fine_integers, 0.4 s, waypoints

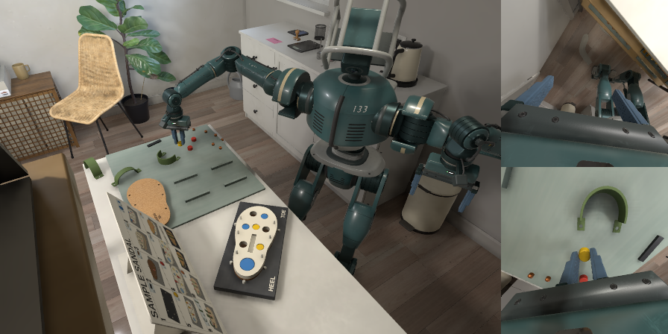R 251 -642 72, 1 -1 -100, 41 -91 1, 21. L 258 343 252, 0 0 -100, 0 -100 0, 110. Base. Camera 1044 278 876, -64 -44 -63, -55 83 -2
25092,-64218,7196,30651,6497,131,2112,25792,34281,25183,-31395,-18,-55,11000,0,0,0

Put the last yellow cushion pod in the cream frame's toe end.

29840,-50035,9211,30708,6523,139,1844,25806,34280,25204,-31400,-19,-63,11000,-10,-21,-2
